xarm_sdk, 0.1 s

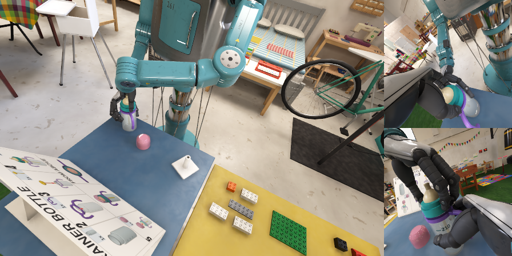R 428 65 68, 19 86 -48, 98 -20 4, 51, tips 16 11 125, 22 76 125, 5 77 125. L 423 68 135, 1 0 -100, 36 93 1, 50, tips 16 -15 124, 21 -79 125, 4 -80 125. Base. Camera 742 554 613, -62 -35 -71, -64 75 19
right.set_servo_cartesian([428.2, 65.2, 68.3, 175.1, -61.4, 82.8])
right.set_gripper_position(448)
right.move_thumb(16.2, 10.7, 124.6)
right.move_index(21.8, 75.9, 125.3)
right.move_middle(4.6, 76.8, 124.9)
left.set_servo_cartesian([423.1, 67.9, 135.0, 179.7, 0.2, 158.7])
left.set_gripper_position(441)
left.move_thumb(16.3, -14.7, 124.3)
left.move_index(20.9, -79.2, 125.2)
left.move_middle(4.0, -79.9, 125.0)
base.move(0.0, 0.0, 0.0)

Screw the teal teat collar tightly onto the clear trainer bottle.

right.set_servo_cartesian([427.1, 63.9, 63.7, 174.6, -60.9, 83.3])
right.set_gripper_position(313)
right.move_thumb(12.6, 47.5, 115.6)
right.move_index(20.0, 53.0, 119.7)
right.move_middle(5.0, 62.4, 121.1)
left.set_servo_cartesian([422.9, 67.7, 135.0, 180.0, -0.4, 138.2])
left.set_gripper_position(309)
left.move_thumb(17.8, -49.9, 114.2)
left.move_index(20.1, -55.2, 120.1)
left.move_middle(4.8, -66.0, 121.8)
